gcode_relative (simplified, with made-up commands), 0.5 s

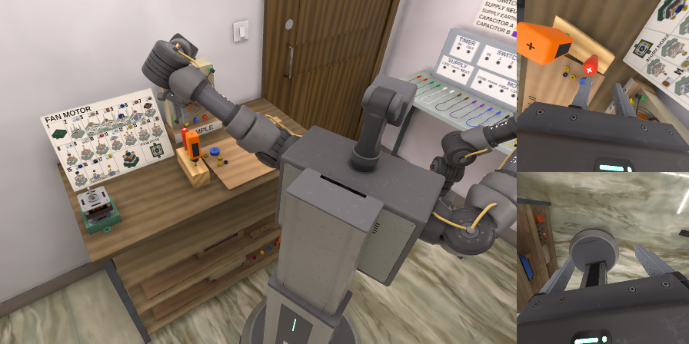R 342 -180 914, 0 0 -100, 0 -100 0, 110. L 128 731 1050, 0 0 -100, 8 100 0, 38. Base. Camera -587 -133 1762, 61 42 -67, 58 -81 2

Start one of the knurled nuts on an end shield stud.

T2 G91 G1 X47.9 Y-35.7 Z-61.5 A-0.2 B0.0 C20.6 S38.2
